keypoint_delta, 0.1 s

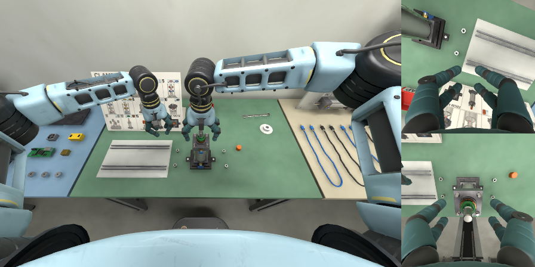R 2 403 286, 0 100 0, 100 0 1, 76, tips 19 -46 132, 19 46 131, -19 47 131, -19 -47 131. L -164 459 346, 2 100 -8, -96 0 -29, 23, tips 19 19 131, 19 -19 131, -19 -19 131, -19 19 131. Base. Head 0 54. Camera 620, 0 81 58, 100 0 0

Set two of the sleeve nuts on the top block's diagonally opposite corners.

R522457492522499499478499503t500511500i500488500m500488500r500512500 L500500500496500499504500501t500501500i500500500m500500500r500500500 B500500500
